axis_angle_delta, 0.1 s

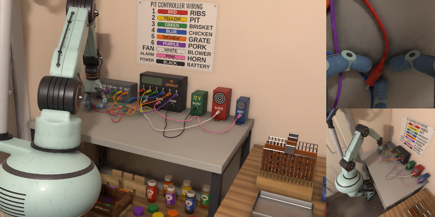R 465 238 4, 5 3 -100, -44 90 0, 27, tips 0 -21 133, 19 10 133, -19 11 133. Base. Camera -884 -747 529, 87 39 -30, 42 -91 4

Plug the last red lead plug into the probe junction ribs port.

position: 0.0 0.0 0.8; gripper: 2.7; thumb: 0.0 0.0 0.0; index: 0.0 -0.1 0.0; middle: 0.0 0.0 0.0
base: 0.0 0.0 0.0
